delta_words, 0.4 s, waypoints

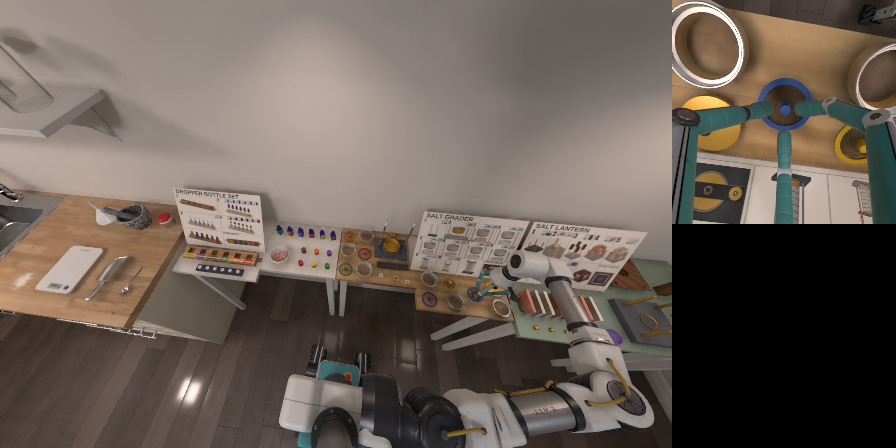R 621 971 313, 0 100 1, -88 0 47, 26, tips 0 -20 200, 17 10 199, -17 10 200. Base. Camera 1876, -1 82 57, 100 1 0

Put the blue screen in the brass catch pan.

R left 2 down 28 away 1 tipaway 0 close 14t500505500i492495500m505497500 B500500500
